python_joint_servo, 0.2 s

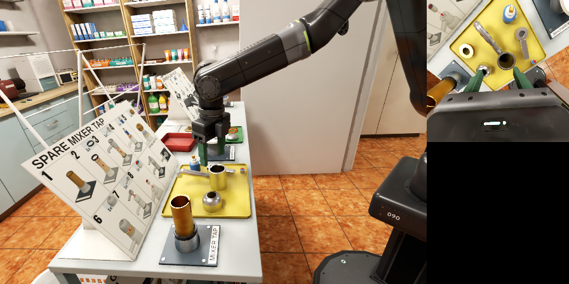R joints 42 46 65 -2 66 -142, 466 -462 994, 2 -6 -100, -98 -19 -1, 68. Torso joints 478. Camera 793 -28 1308, -55 -71 -45, -77 64 -8
arm.servo_j([0.730, 0.810, 1.127, -0.037, 1.148, -2.479])
arm.gripper.move(0.068)
torso.move(0.478)

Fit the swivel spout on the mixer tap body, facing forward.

arm.servo_j([0.778, 0.849, 1.110, -0.004, 1.181, -2.528])
